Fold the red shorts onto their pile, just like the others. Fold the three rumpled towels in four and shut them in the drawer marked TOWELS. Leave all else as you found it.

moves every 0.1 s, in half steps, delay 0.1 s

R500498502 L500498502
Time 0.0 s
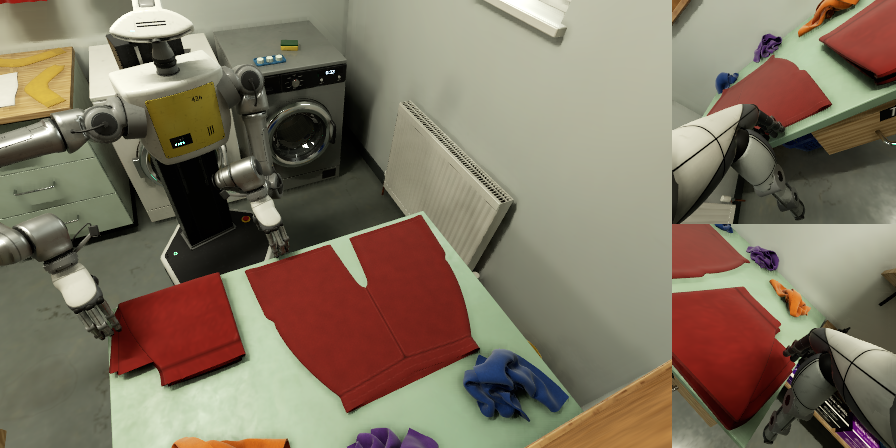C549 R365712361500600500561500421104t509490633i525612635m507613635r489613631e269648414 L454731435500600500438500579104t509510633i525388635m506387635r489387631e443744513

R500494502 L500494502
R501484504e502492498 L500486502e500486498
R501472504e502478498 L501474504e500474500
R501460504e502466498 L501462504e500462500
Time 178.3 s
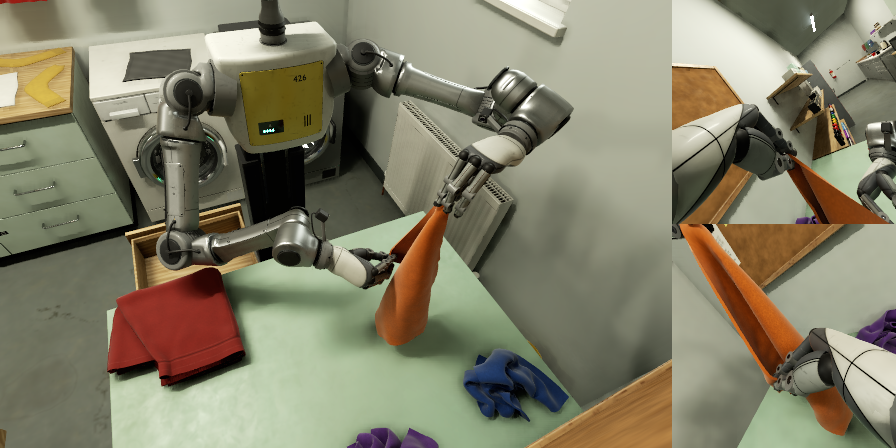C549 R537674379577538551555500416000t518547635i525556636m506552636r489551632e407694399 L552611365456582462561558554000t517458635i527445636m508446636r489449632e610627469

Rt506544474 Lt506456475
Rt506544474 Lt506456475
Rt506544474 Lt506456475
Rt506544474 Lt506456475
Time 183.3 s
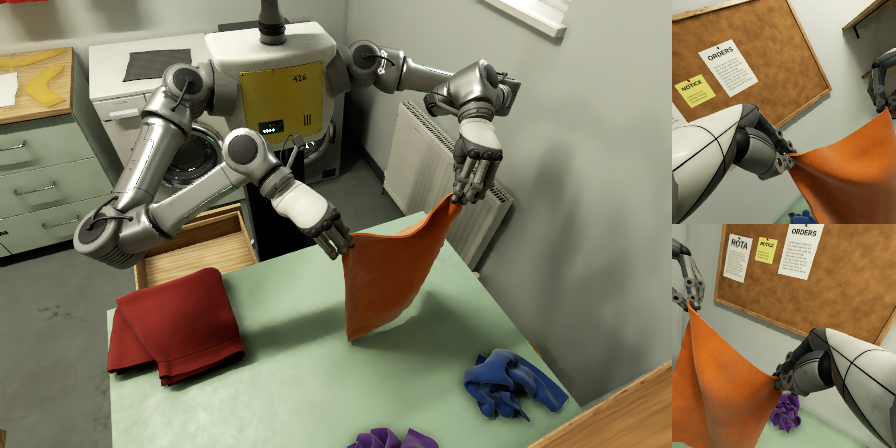C549 R507631356548587488551461424000t518549635i526557636m506553636r489551632e394644367 L563619378489587452494548588000t517457634i527445636m507447636r489449632e615627489

R498454502482506512500t506542475e519448484 L504504511503486504500t506457475
R498466502485504509500t506542475 L504502507502490502500t506457476
R498480502t506542475 L501502506502494502500t506457476
Rt506542475 Lt506457476
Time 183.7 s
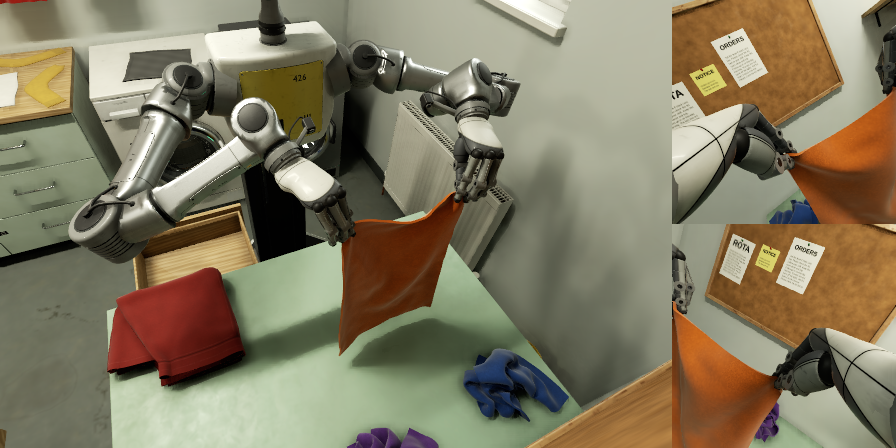C549 R507621355541588474551455427000t518549635i526557637m506553636r489551632e399633364 L565621380491587452483546587000t517457634i527445636m507447636r489449632e615627490

Rt506542475 Lt506458476
Rt506542475 L496496501t506457475
Rt506542475 Lt506457475
Rt506542475 Lt506457475
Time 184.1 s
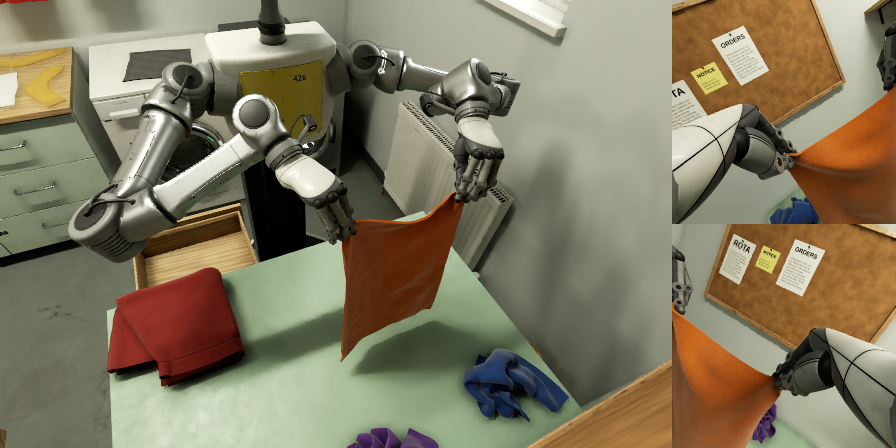C549 R507621355540588473551455427000t518549634i526557637m506553636r489551632e400633363 L565621380491588453482545587000t517457634i527445636m507447636r489449632e615627490

Rt506542475 Lt506457475
Rt506542475 Lt506457475
Rt506542475 Lt506457475
Rt506542475 Lt506457475
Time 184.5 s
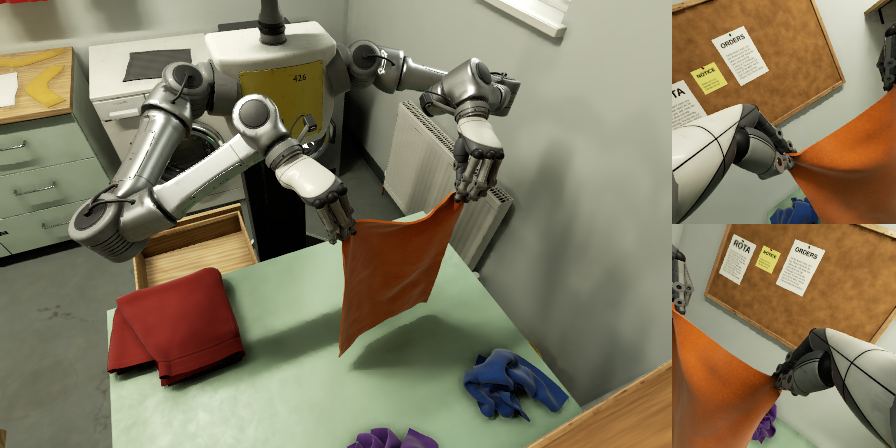C549 R507621355540588473551455427000t518549634i526557637m506553636r489551632e400633363 L565621380491588453483545587000t517457634i527445636m507447636r489449632e615627490

Rt506542475 Lt506457475
Rt506542475 Lt506457475
Rt506542475 Lt506457475
Rt506542475 Lt506457475
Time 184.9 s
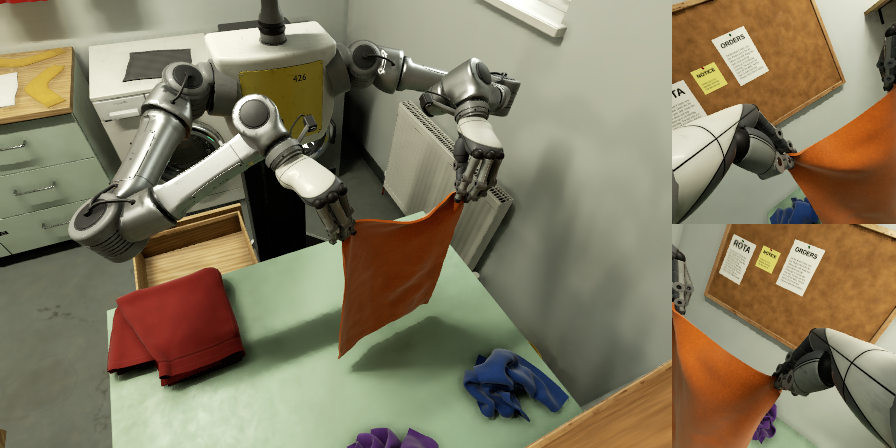C549 R507621355540588473551455427000t518549634i526557637m506553636r489551632e400633363 L565621380491588453483545587000t517457634i527445636m507447636r489449632e615627490

Rt506542475 Lt506457475
Rt506542475 Lt506457475
Rt506542475 Lt506457475
Rt506542475 Lt506457475
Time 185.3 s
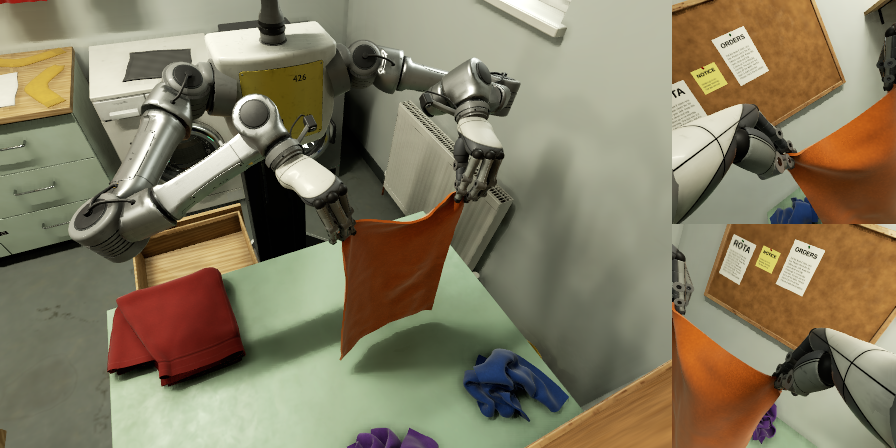C549 R507621355540588473551455427000t518549634i526557637m506553636r489551632e400633363 L565621380491588453483545587000t517457634i527445636m507447636r489449632e615627490

Rt506542475 Lt506457475
Rt506542475 Lt506457475
Rt506542475 Lt506457475
Rt506542475 Lt506457475
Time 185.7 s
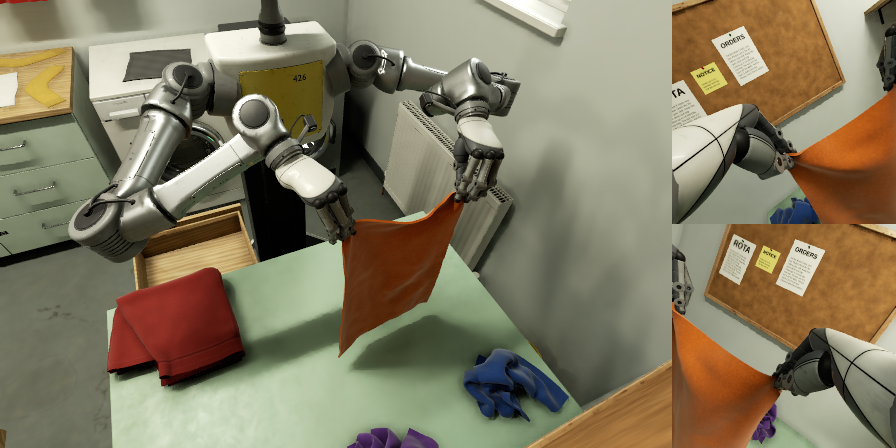C549 R507621355540588473551455427000t518549634i526557637m506553636r489551632e400633363 L565621380491588453483545587000t517457634i527445636m507447636r489449632e615627490

Rt506542475 Lt506457475
Rt506542475 Lt506457475
Rt506542475 Lt506457475
Rt506542475 Lt506457475
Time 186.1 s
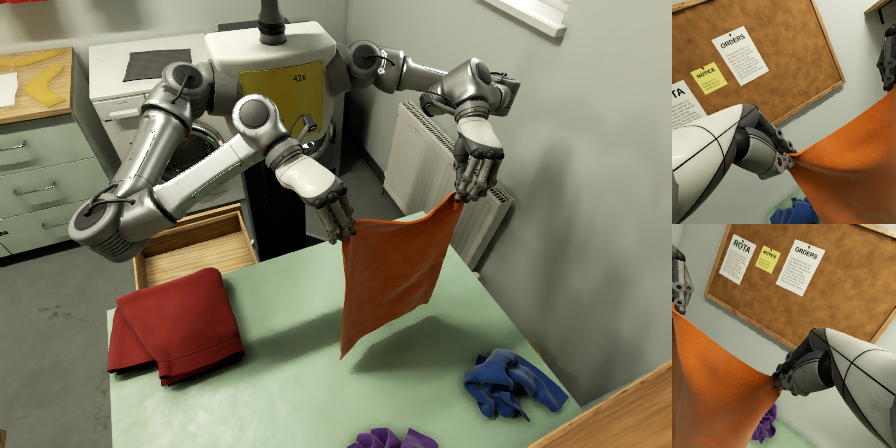C549 R507621355540588473551455427000t518549634i526557637m506553636r489551632e400633363 L565621380491588453483545587000t517457634i527445636m507447636r489449632e615627490

Rt506542475 Lt506457475 B493500500
Rt506542475 Lt506457475 B479500500
Rt506542475 Lt506457475 B463500500
Rt506542475 Lt506457475 B451499499
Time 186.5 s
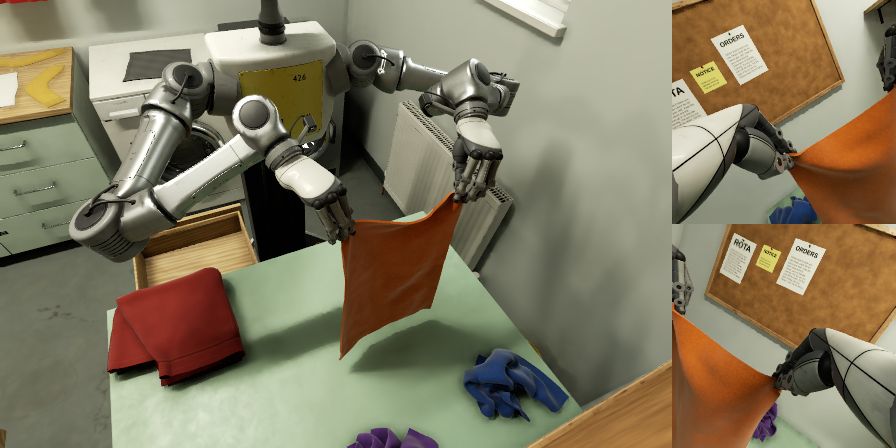C549 R506622357540588474551455427000t518549634i526557637m506553636r489551632e398633367 L565622381491588453482545588000t517457634i527445636m507447636r489449632e614627493

Rt506542475 Lt506457475 B444499499
Rt506542475 Lt506457475 B442499500
Rt506542475 Lt506457475 B447500500
Rt506542475 Lt506457475 B456500500
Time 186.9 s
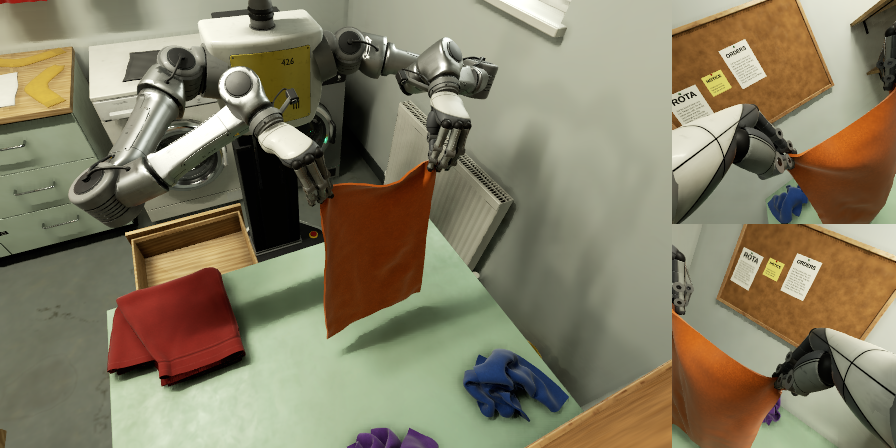C549 R497620377540588473551454427000t518549634i526557637m506553636r489551632e389632387 L555620402491587452483546587000t517457634i527445636m507447636r489449632e605627513

Rt506542475 Lt506457475 B470500499
Rt506542475 Lt506457475 B485500500
Rt506542475 Lt506457475
Rt506542475 Lt506457475
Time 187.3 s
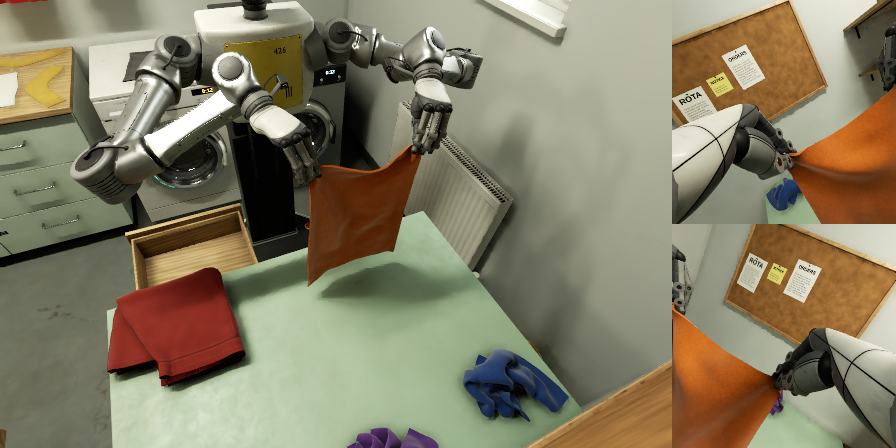C549 R491620392540588473551454427000t518549634i526557637m506553636r489551632e384633399 L549620416491588452483546587000t517457634i527445636m507447636r489449632e599627525

Rt506542475 Lt506457475
Rt506542475 Lt506457475
Rt506542475 Lt506457475
Rt506542475 Lt506457475
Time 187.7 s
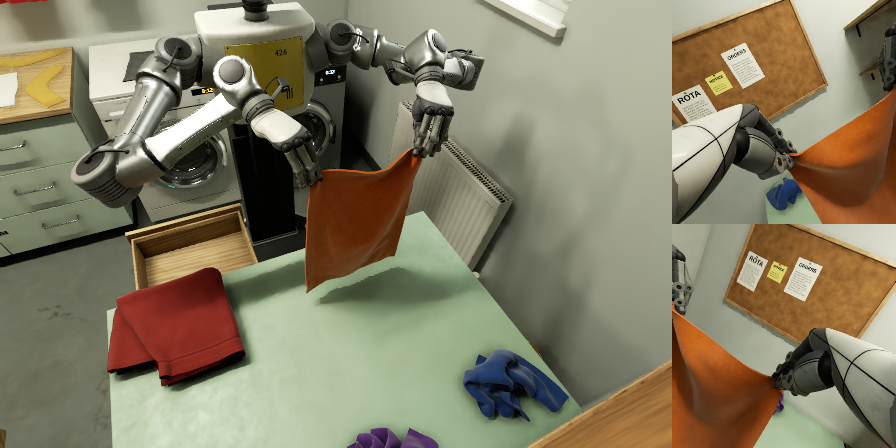C549 R491621390540588474551455427000t518549634i526557637m506553636r489551632e384633399 L550621415491588453483545587000t517457634i527445636m507447636r489449632e599627525

Rt506542475 Lt506457475
Rt506542475 Lt506457475
Rt506542475 Lt506457475
Rt506542475 Lt506457475
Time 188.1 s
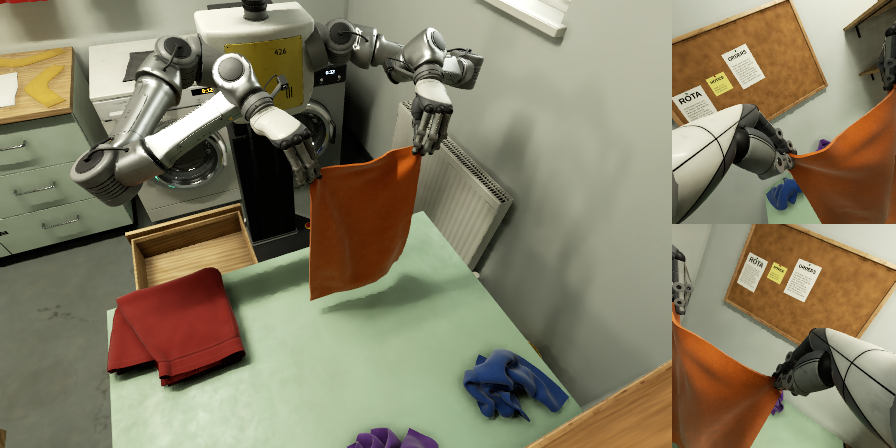C549 R491621391540588473551455427000t518549634i526557637m506553636r489551632e384633399 L549621415491588453483545587000t517457634i527445636m507447636r489449632e599627525

Rt506542475 Lt506457475
Rt506542475 Lt506457475
Rt506542475 Lt506457475
Rt506542475 L500498502t506457475
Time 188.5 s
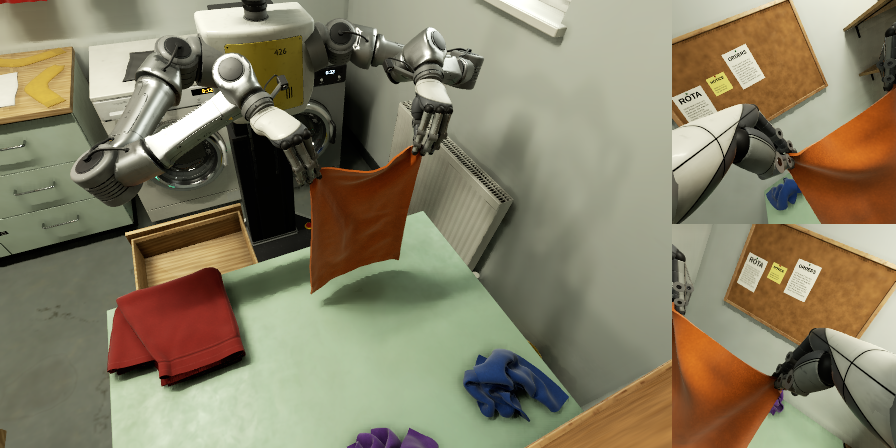C549 R491621391540588473551455427000t518549634i526557637m506553636r489551632e384633399 L549621416491588453483545587000t517457634i527445636m507447636r489449632e599627525

R494498499t506542475 L505498505t506457475
R492498500t506542475 L507498507t506457475
Rt506542475 Lt506457475
Rt506542475 Lt506457475
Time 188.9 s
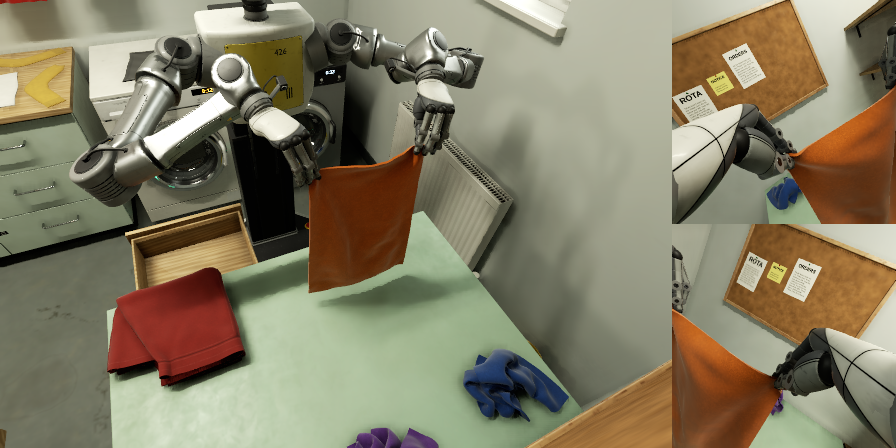C549 R490621390540588473551455427000t518549634i526557637m506553636r489551632e383633399 L551621416491588453483545587000t517457634i527445636m507447636r489449632e600627527

Rt506542475 Lt506457475
Rt506542475 Lt506457475
Rt506542475 Lt506457475
Rt506542475 Lt506457475
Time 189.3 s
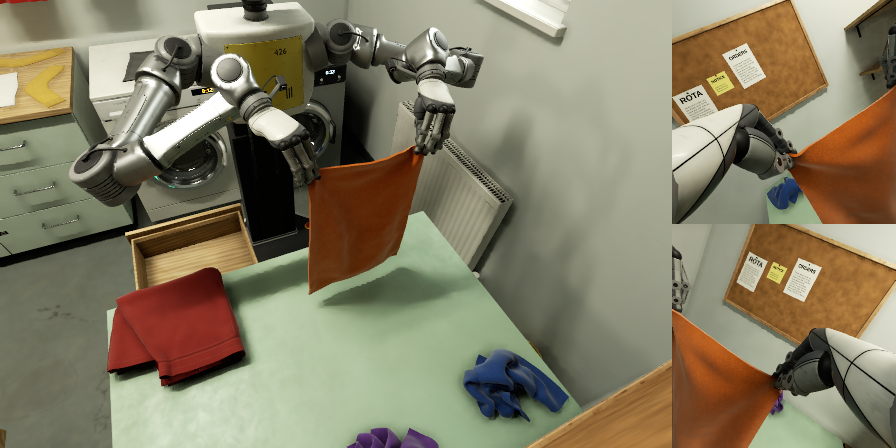C549 R490621390540588473551455427000t518549634i526557637m506553636r489551632e383633399 L551621416491588453483545587000t517457634i527445636m507447636r489449632e600627527

Rt506542475 L494498503t506457475
R496498503t506542475 Lt506457475
R496498503t506542475 Lt506457475
Rt506542475 Lt506457475
